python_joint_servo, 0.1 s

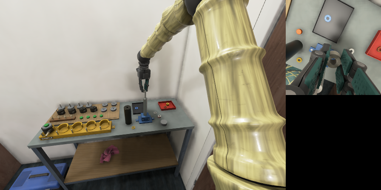R joints 146 12 -2 88 -10 -57 5, 812 -356 233, 1 0 -100, -13 -99 0, 21. Torso joints 505. Head -25 31. Camera 132 -38 618, 78 -36 -51, -42 -91 0
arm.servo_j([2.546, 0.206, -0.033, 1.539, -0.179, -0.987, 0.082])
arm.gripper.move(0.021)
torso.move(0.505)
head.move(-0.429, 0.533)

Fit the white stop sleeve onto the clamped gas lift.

arm.servo_j([2.629, 0.188, -0.039, 1.587, -0.172, -1.034, 0.098])
arm.gripper.move(0.013)
